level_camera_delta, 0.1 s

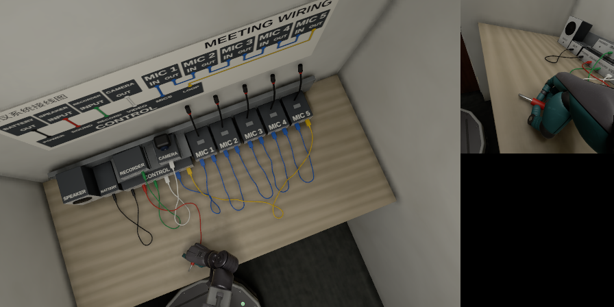R -154 1409 -191, -16 94 -30, -89 -1 46, 0, tips 18 35 103, 19 58 103, 6 35 84, -8 31 76, -18 32 68. Base. Camera 1404, 0 98 18, 100 0 0

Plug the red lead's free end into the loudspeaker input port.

R500500500500500500500t502517490i503483488m500498496r500499496l502500496 B500500500
